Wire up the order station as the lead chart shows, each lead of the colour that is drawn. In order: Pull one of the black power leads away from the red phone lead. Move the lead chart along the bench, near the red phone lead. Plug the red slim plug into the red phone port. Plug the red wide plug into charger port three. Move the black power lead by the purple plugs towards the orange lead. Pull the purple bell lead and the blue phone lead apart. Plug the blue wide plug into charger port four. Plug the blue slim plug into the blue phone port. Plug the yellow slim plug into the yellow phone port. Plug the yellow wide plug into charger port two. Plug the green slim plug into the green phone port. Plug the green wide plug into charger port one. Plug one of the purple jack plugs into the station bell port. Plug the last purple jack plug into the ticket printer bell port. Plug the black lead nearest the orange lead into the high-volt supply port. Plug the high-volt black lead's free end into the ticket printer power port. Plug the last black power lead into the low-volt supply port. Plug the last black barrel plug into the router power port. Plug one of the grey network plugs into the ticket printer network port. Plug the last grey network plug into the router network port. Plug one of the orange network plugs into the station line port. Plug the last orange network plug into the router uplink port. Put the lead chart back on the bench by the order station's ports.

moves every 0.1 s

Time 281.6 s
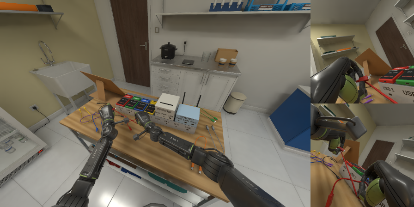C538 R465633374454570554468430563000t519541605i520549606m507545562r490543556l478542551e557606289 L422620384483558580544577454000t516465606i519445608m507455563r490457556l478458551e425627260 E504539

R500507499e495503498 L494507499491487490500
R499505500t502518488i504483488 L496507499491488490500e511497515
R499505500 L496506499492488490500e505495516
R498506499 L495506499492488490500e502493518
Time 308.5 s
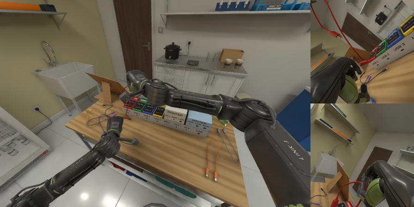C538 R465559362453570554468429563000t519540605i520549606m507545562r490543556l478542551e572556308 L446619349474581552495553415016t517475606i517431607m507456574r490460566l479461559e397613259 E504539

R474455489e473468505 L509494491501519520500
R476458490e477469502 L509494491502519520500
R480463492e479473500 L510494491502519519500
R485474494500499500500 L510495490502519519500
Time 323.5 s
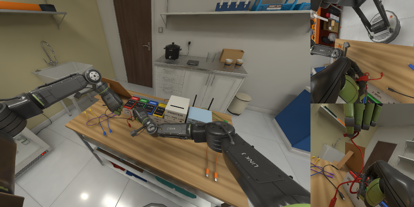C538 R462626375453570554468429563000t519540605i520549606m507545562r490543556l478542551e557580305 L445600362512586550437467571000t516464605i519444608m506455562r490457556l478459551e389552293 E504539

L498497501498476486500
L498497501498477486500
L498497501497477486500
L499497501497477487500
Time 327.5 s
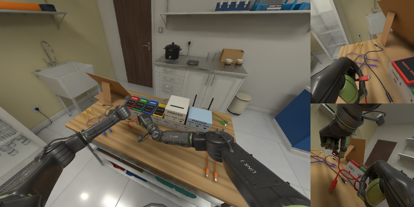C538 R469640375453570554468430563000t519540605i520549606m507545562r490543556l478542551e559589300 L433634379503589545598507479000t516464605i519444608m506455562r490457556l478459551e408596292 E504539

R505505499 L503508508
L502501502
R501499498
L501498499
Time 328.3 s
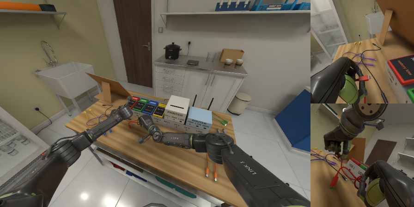C538 R470642375453570554468429563000t519540605i520549606m507545562r490543556l478542551e559591300 L435636384503589545598507479000t516464605i519444608m506455562r490457556l478459551e411597294 E504539

L508498519501498502500
L509498520501498502500
L508497518
L506498514501500501500
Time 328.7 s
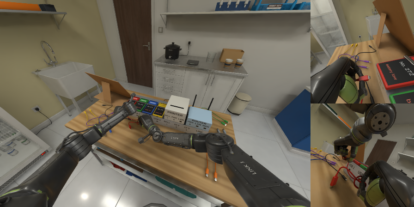C538 R470642375453570554468430563000t519540605i520549606m507545562r490543556l478542551e559591300 L437636393500589546598510482000t516464605i519444608m506455562r490457556l478459551e420595299 E504539

L505498512
L505498510
L505497507
hold
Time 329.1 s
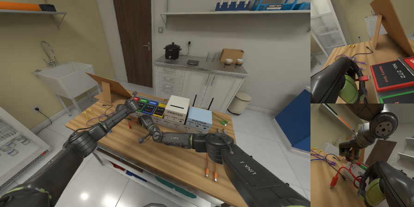C538 R470642375453570554468429563000t519540605i520549606m507545562r490543556l478542551e559591300 L439636397500588547598510481000t516464605i518444608m506455562r490457556l478459551e425593302 E504539

hold
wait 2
L500499499
L500499501
hold
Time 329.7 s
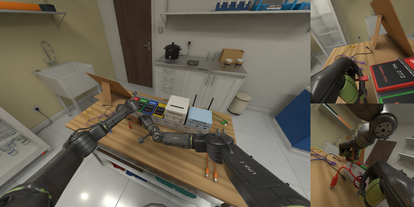C538 R470642375453570554468429563000t519540605i520549606m507545562r490543556l478542551e559591300 L439636397500588547598510481000t516464605i518444608m506455562r490457556l478459551e426593302 E504539

L501498501
L501498501
L502498501
hold
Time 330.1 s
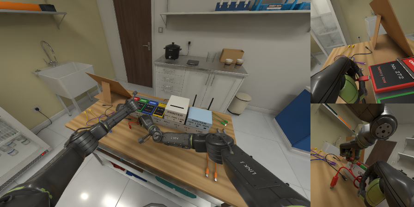C538 R470642375453570554468429563000t519540605i520549606m507545562r490543556l478542551e559591300 L439636398500588547598510481000t516464605i518444608m506455562r490457556l478459551e427592303 E504539

L501498500
L500498500
L500497500
L501498500
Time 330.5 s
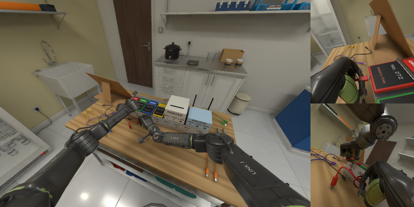C538 R470642375453570554468429563000t519540605i520549606m507545562r490543556l478542551e559591300 L439636398500588547598510481000t516464605i518444608m506455562r490457556l478459551e427592303 E504539

L503499500
L504498499
L504496500
hold
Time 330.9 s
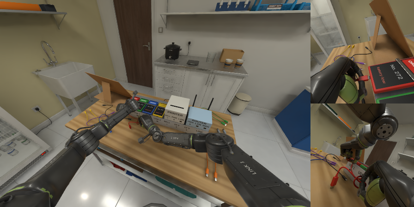C538 R470642375453570554468429563000t519540605i520549606m507545562r490543556l478542551e559591300 L439635399500588547598510482000t516464605i518443608m506455562r490457556l478459551e428592303 E504539

L502497501
hold
L504498501
L504498501
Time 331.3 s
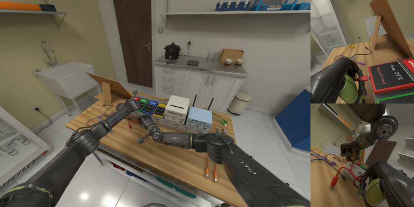C538 R470642375453570554468429563000t519540605i520549606m507545562r490543556l478542551e559591300 L439635399499588547598510482000t515464604i518443608m506455562r490457556l478459551e428592304 E504539

hold
hold
L503498502
L504498502
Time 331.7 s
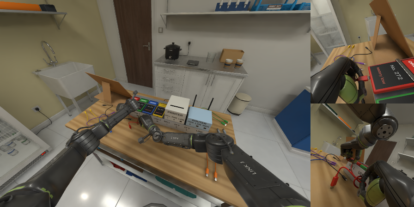C538 R470642375453570554468429563000t519540605i520549606m507545562r490543556l478542551e559591300 L439635399499588547598510482000t515464604i518443608m506455562r490457556l478459551e428592304 E504539

L505497502
L506497502
L506496502
L505496503
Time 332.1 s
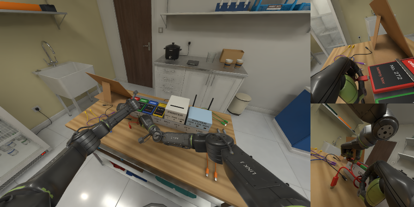C538 R470642375453570554468429563000t519540605i520549606m507545562r490543556l478542551e559591300 L440635399499588547598510482000t515464604i518443608m506455562r490457556l478459551e429592304 E504539

hold
hold
hold
L501498495
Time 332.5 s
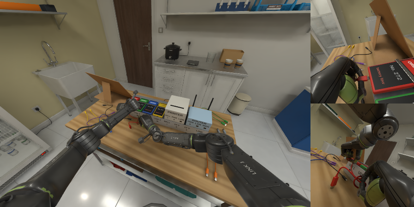C538 R470642375453570554468429563000t519540605i520549606m507545562r490543556l478542551e559591300 L440635399499588547598510482000t514463604i518443608m506455562r490457556l478459551e429592304 E504539

L497499488e485503494
L492501480502499500500t505480489i505521485e479506490
L491500475503497500500e478509487
L492501475503497500500
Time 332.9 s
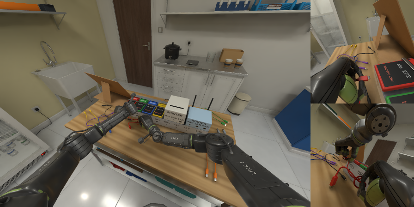C538 R470642374453570554468430563000t519540605i520549606m507545562r490543556l478542551e558591299 L437636392499587549598510484000t515464604i518443609m506455562r490457556l478459551e420595299 E504539

L495500481503498500500
L498499490
hold
hold
